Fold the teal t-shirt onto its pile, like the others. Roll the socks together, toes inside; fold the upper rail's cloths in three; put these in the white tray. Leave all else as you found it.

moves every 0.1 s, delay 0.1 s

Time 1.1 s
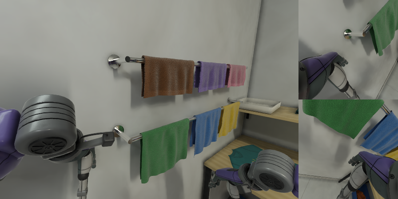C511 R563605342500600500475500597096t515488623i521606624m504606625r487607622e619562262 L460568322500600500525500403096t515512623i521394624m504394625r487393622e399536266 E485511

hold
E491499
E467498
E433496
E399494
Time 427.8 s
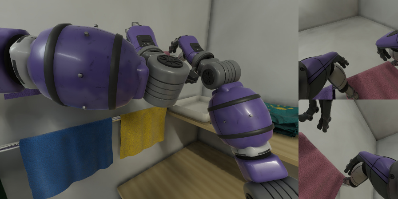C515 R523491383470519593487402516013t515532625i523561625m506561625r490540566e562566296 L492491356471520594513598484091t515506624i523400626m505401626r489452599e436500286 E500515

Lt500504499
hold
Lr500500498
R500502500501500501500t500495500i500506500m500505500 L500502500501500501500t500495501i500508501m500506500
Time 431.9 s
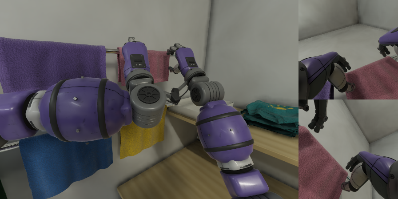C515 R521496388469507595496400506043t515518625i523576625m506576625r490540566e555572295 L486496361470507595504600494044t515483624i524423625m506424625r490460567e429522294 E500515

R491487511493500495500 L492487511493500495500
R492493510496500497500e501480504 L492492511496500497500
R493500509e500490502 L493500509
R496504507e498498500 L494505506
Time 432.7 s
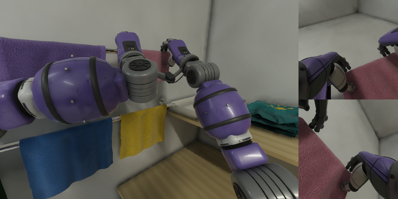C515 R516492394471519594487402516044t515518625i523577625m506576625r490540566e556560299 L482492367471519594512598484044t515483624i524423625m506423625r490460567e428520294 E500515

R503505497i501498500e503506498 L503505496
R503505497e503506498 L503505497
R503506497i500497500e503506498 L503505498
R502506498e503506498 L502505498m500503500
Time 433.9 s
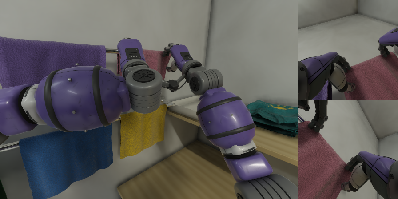C515 R518497392471520594487402516042t515517625i523572625m506576625r490540566e558565297 L484497364471519594512598484043t515483624i524423625m506425625r490460567e428522294 E500515

Ri500504500
Ri500504500
Ri500505501 Lm501499500
hold
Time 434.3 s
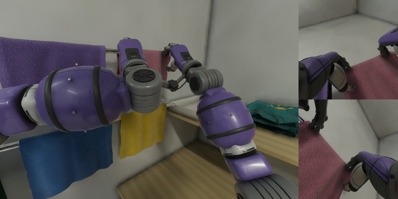C515 R518497391471520594487402516042t515517625i524574625m506576625r490540566e558565297 L483497364471519594512598484044t515483624i524423625m506424625r490460567e428522294 E500515

Ri501505501
Ri501505500
Lm499500500
hold
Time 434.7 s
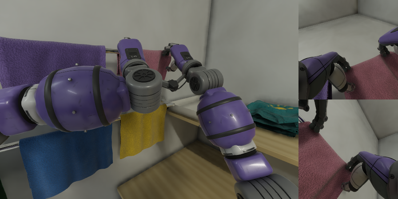C515 R518496391471519594487402516043t515517625i524575625m506576625r490540566e558565297 L483497364471519594512598484044t515483624i524423625m507424625r490460567e428522294 E500515

hold
hold
Ri500504501
hold
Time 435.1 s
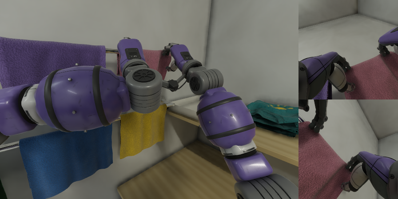C515 R518496391471519594487402516044t515517625i524576625m506576625r490540566e558565297 L483497364471519594512598484044t515483624i524423625m506424625r490460567e428522294 E500515

hold
Ri501503500
Ri501502500
hold
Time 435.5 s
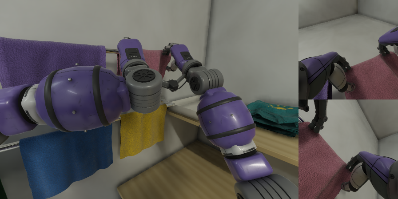C515 R518496391471519594487402516044t515517625i523578626m506576625r490540566e558565297 L483497365471519594512598484044t515483624i524423625m506424625r490460567e428522294 E500515

Ri501501500
hold
hold
Ri501500500
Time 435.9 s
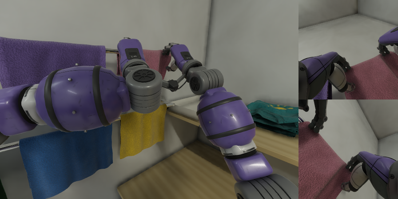C515 R518496391471519594487402516044t515517625i524578625m506576625r490540566e558565297 L483497364471519594512598484044t515483624i524423625m506424625r490460567e428522294 E500515

hold
hold
hold
Lm500500501
Ri500500501
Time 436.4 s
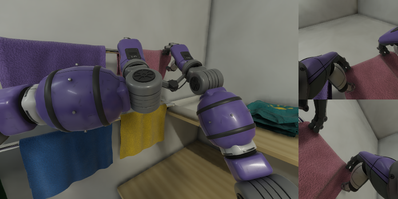C515 R518496391471519594487402516044t515517625i524577625m506576625r490540566e558565297 L483497365471519594512598484044t515483624i524423625m506424625r490460567e428522294 E500515

hold
Ri500499500
hold
Lm501500500
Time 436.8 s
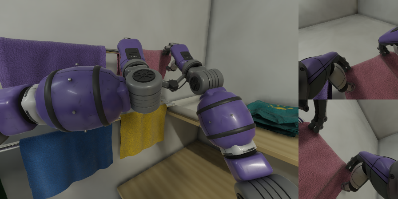C515 R518496391470519594487402516044t515517625i524577626m506576625r490540566e558565297 L483497364471519594512598484044t515483624i524423625m506424626r490460567e428522294 E500515

hold
hold
Lm500500499
Ri500501500
